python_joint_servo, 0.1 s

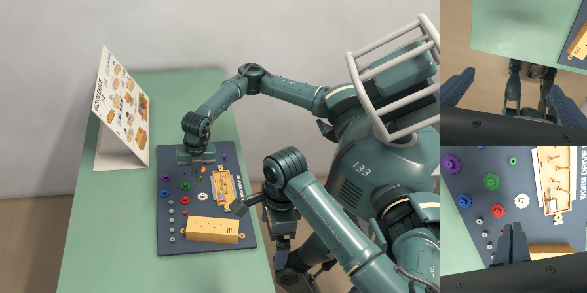R joints 89 41 -88 95 -91 91 -37, 492 -188 118, 1 0 -100, -100 -1 -1, 2. L joints 131 51 -97 111 -57 103 -117, 359 208 326, 0 0 -100, 0 -100 0, 110. Torso joints 344. Base. Camera 544 720 1047, -10 -74 -66, -99 11 2
right.servo_j([1.559, 0.720, -1.532, 1.656, -1.582, 1.595, -0.643])
right.gripper.move(0.002)
left.servo_j([2.285, 0.889, -1.699, 1.941, -0.991, 1.803, -2.050])
left.gripper.move(0.110)
torso.move(0.344)
base.move(0.000, 0.000, 0.000)

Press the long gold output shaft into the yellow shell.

right.servo_j([1.550, 0.886, -1.524, 1.827, -1.575, 1.602, -0.637])
right.gripper.move(0.000)
